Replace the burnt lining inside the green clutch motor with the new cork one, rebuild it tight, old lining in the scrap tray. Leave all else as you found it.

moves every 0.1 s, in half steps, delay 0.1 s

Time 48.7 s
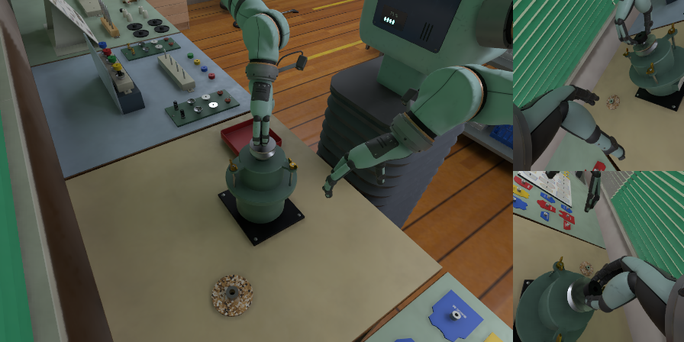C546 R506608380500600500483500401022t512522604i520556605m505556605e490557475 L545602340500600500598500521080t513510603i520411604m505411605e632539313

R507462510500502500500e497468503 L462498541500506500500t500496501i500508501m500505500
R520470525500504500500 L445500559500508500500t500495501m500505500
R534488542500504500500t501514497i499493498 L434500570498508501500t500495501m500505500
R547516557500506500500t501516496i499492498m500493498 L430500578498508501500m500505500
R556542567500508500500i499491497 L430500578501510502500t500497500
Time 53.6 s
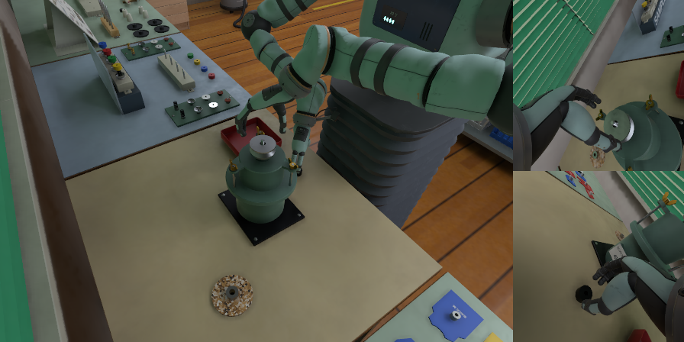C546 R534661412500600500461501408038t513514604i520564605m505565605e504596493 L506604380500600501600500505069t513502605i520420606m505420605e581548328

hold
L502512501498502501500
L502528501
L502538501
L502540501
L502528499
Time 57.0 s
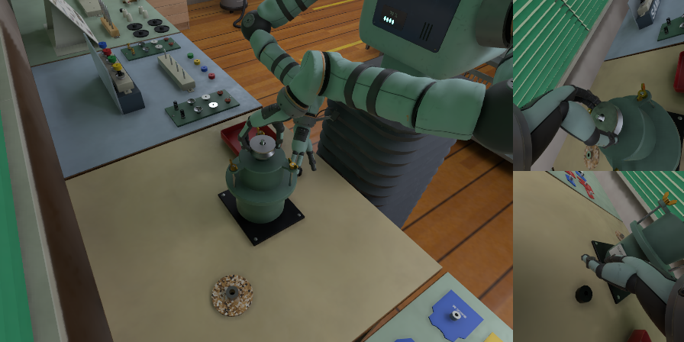C546 R534661412500600500461501408035t561567577i522614588m504615598e504596493 L506614380500600500600500504051t513494605i520430605m505431605e581555328

Rt491512491i500501500m499505496
Rt496499503i501495505m500484509
Rt494491512i502485512m500436512
Rt487485515i502479514m501413481
Rt481483514m501431453
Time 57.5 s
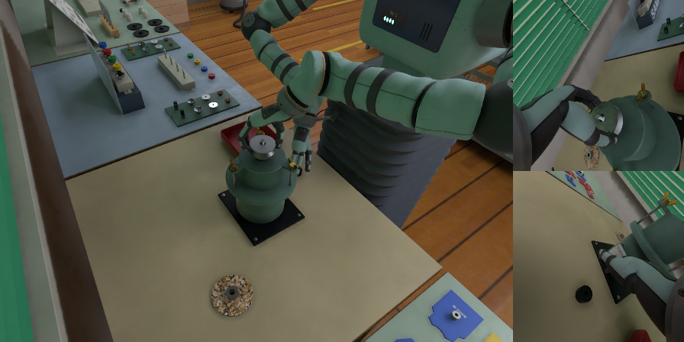C546 R534661412500600500461501408002t546581571i523607595m504584606e504596493 L506614380500600500600500504051t513494605i520430605m505431605e581555328

Rt485488506i501492504m501469452
Rt491495501
Rt497497500i500500499
Ri500499500m500501497
R502484506500498500500i500501499 L502486501
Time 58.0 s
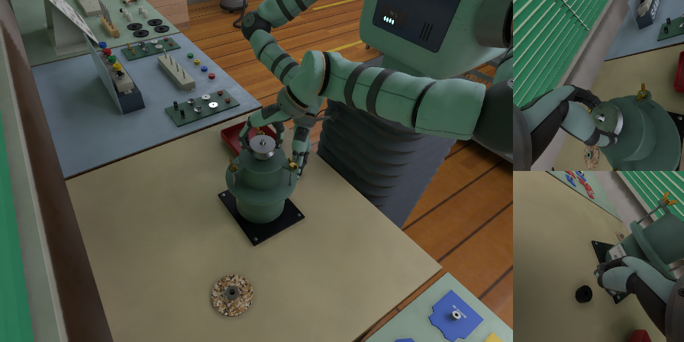C546 R534661412500600500461501408000t528567579i524591603m505533555e504596493 L506614380500600500600500504051t513494605i520430605m505431605e581555328

R504460513500496500500t499499500e483474507 L502466501
R502434520498492501500e472456513 L505448503
R497412524500490500500 L507442502
R487402521500490500500 L523452506
R477398513500488500500 L551470510
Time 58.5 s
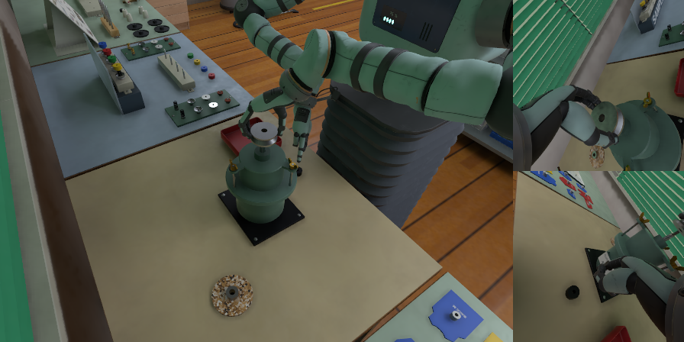C546 R534645416500600500467500406000t527566580i524589604m505534554e499587496 L507604381500600500600500504050t513494605i520430605m506431605e581549328

R465400502502488499500e464402511 L575494513
R456406492502488499500e469396507 L592520514
R444414481500488500500e479400506 L594542515
R433424472500488500500 L590560514
R426436464500490500500 L579572514
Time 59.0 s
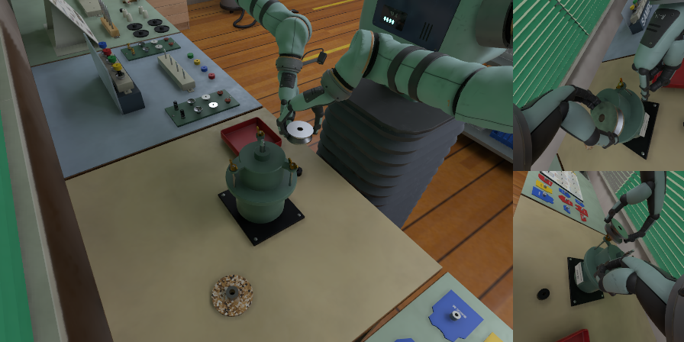C546 R521620414500600500478500402000t527566580i524589604m505534554e491562500 L529609384499600500600501504050t513494605i520430605m506431605e589550322

R424446456500490500500 L567582513
R421458447500488500500 L556588512
R421474440500488500500 L548592508499500498500e525572505
R428490434501490502500 L540596507e524570509
R435506430499490502500 L529600506e525570513
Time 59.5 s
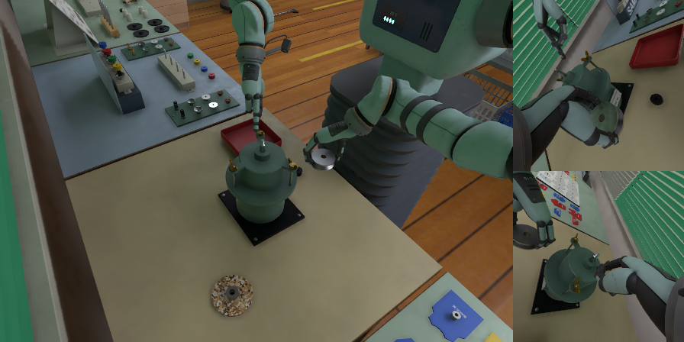C546 R499609400501600501489501401000t527566580i524589604m505534554e489547495 L545633387500600500600500504050t513494605i520430605m506431605e596569321

R452516439498490501500 L522600504e524566518
R474520456499492502500 L515600502e518558519
R490518474 L509588503e512548519
L505566503e507536517
L502544501e503522511
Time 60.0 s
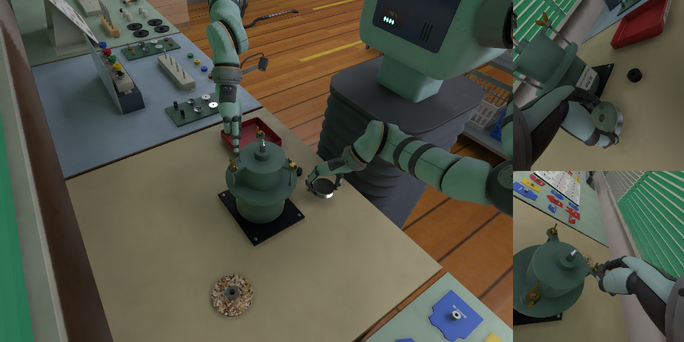C546 R490614387500600500495500400000t527566580i524589604m505534554e489551481 L549660388500600500600500504050t513494605i520430605m506431605e602586326

R503498503500500500500 L502526501
L500514500t500490500i499505500m500505500
L500504500t500499500i500500501m500501500
Lt500501500i500499500m500499500
Lt500501500i500498500m500498500
Lt500501500i500498500m500498500
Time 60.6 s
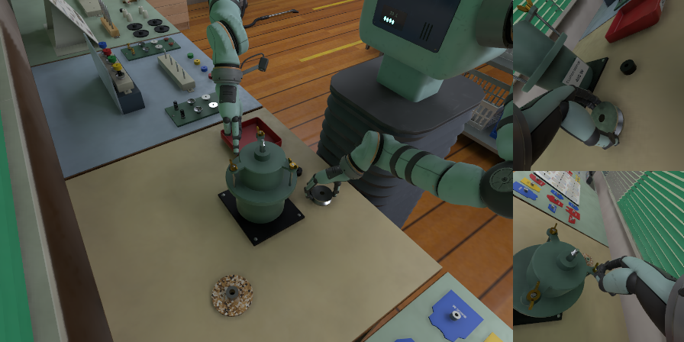C546 R490614387500600500495500400000t527566580i524589604m505534554e489551481 L549666388500600500600500504054t513496605i520429606m506429606e603590328

Lt500502500i500497500m500497500
Lt500508500i500492500m500491500
Lt500506500
Lt500503500
hold
hold
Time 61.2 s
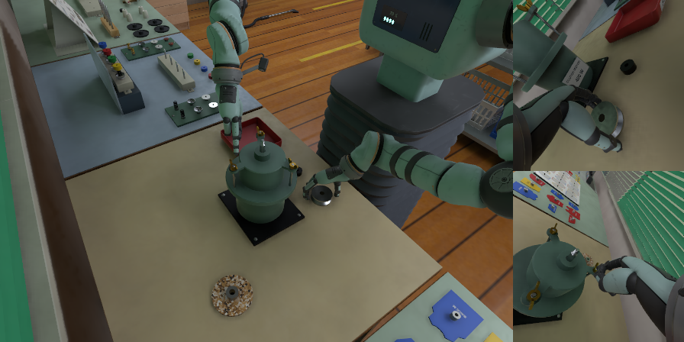C546 R490614387500600500495500400000t527566580i524589604m505534554e489551481 L549666388500600500600500504069t513502605i520420606m506420606e603590328

hold
L502494501
hold
L500488500
L500476500
L502468501
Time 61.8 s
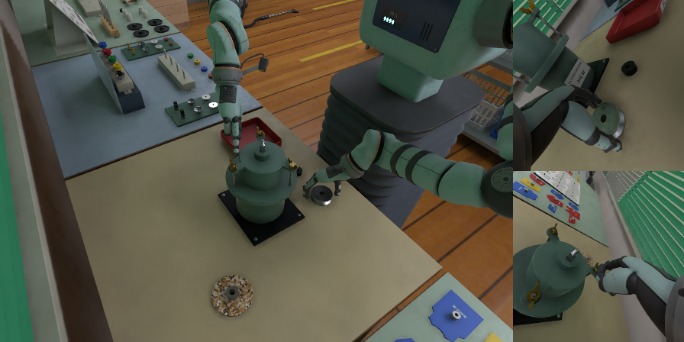C546 R490614387500600500495500400000t527566580i524589604m505534554e489551481 L549665388500600500600500504069t513502605i520420606m506420606e603590328

L502468501
L501474502
hold
hold
hold
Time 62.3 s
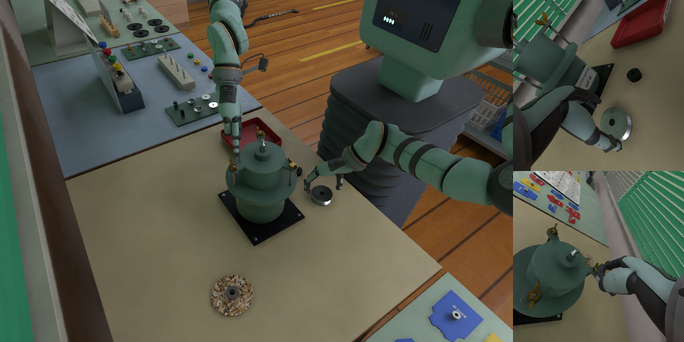C546 R490614387500600500495500400000t527566580i524589604m505534554e489551481 L549659388500600500600500504069t513502605i520420606m506420606e603587326

Lt504498500i500497499m500499500
Lt527482500i501486496m500492500
Lt546459489i501475489m499482499
Lt544438473i502469482m499463489
Lt516430461i501473480m498464485
Lt489445466m499475485
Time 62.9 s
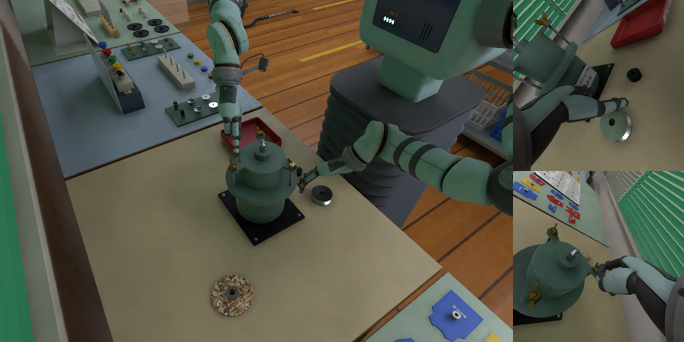C546 R490614387500600500495500400000t527566580i524589604m505534554e489551481 L549659388500600500600500504052t564457590i522392593m505392601e603587326

Lt483470481m499490492
Lt491491496i500499499m500498498
Lt496502504i501506507m500521513
Lt492509511i502513512m500567510
Lt484513513i502522516m500587477
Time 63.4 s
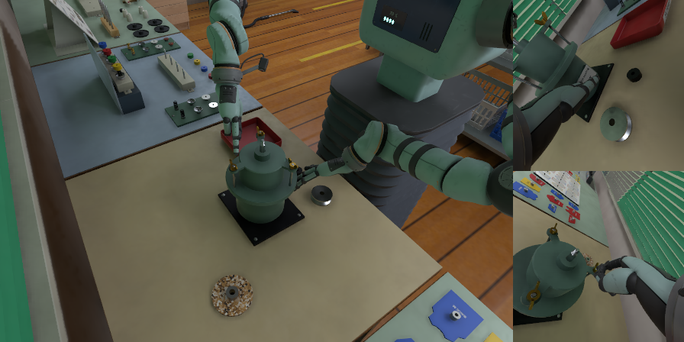C546 R490614387500600500495500400000t527566580i524589604m505534554e489551481 L549659388500600500600500504020t551418568i523384586m504387599e603587326

Lt477514510i502517511m501567454
Lt484510504i501511506m500528456
Lt492506499i500507503
Lt498503500i500505503
Lt499502499m500499495
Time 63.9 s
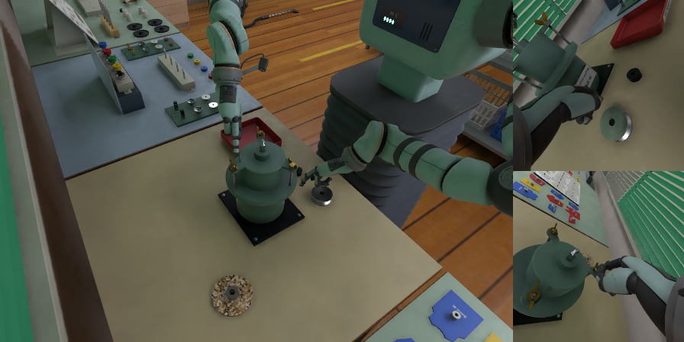C546 R490614387500600500495500400000t527566580i524589604m505534554e489551481 L549659388500600500600500504000t528432579i524405600m504467558e603587326

R501504502 L502482501t500503500i500502501e494486495
R501516502 L502456499t500502500e492472488
R502522501 L499430498e492460481
R502524501 L497408497e489446478
R497518503 L493396492e489434476
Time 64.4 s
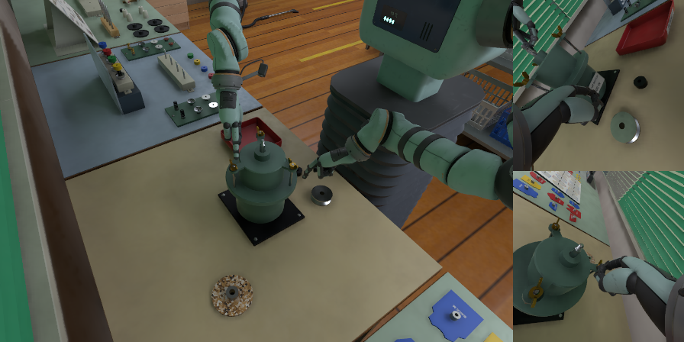C546 R490618387500600500495500400000t527566580i524589604m505534554e489554481 L548648387500600500600500504000t527434579i524408602m504466554e602582324

R484508503 L490394486e490422474
R479498500 L485396479e493414477
R483496493 L481398470e504410478
R487496485i499503498 L474410462e513414481
R494496475i500505497 L469428453e521426485
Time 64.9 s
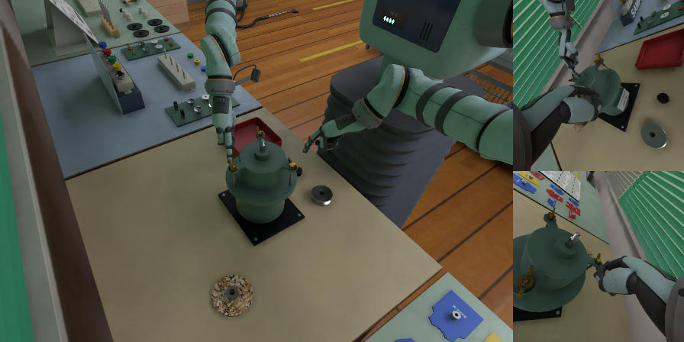C546 R485620386500600500495500400000t527566580i524587605m505534554e489556480 L544620381500600499600500504000t527434579i524408602m504466554e600560318

R505496467i500507496 L471456454
R521496464i501508495 L479490467
R534496475i502509495 L490504480
R543496495i503508494 L500504492
R539494519i503507495
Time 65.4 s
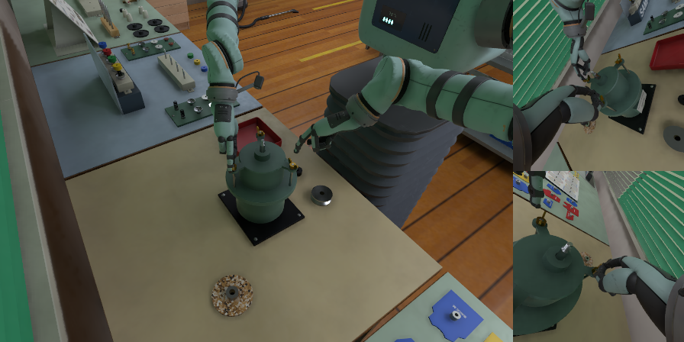C546 R488620380500600500495500400000t527566580i521589603m505534554e490556473 L538614372501600500600499504000t527434579i524408602m504466554e604550315

R525494541i503503496
R504496547i504501498
R481498541i503500499
R467498523i501499501
R460496500
